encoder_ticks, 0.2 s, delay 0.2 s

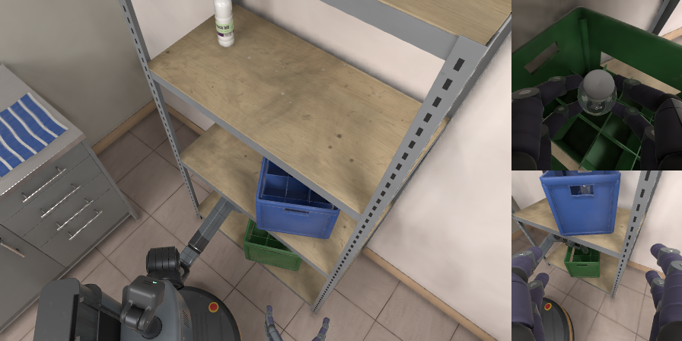R joints 54 39 -10 116 -83 87 -99, 495 -48 905, 30 84 -46, 94 -34 -1, 151, tips 22 -87 176, 22 87 176, -22 87 176, -22 -87 176. L joints -8 6 49 103 -140 62 -131, 565 594 363, 75 14 -65, 19 -98 0, 39, tips 23 30 175, 22 -29 174, -22 -29 175, -22 30 175. Torso joints 186. Camera 364 -232 2132, 6 51 -86, 99 -14 -2
2661,2497,1929,3372,1108,3043,917,151,22,-87,176,22,87,176,-22,87,176,-22,-87,176,1959,2112,2605,3216,458,2748,563,39,23,30,175,22,-29,174,-22,-29,175,-22,30,175,186

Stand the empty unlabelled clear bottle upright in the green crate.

2661,2497,1929,3372,1108,3043,917,151,22,-87,176,22,87,176,-22,87,176,-22,-87,176,2015,2104,2569,3167,282,2747,693,25,22,22,173,21,-20,172,-23,-18,172,-23,18,172,186
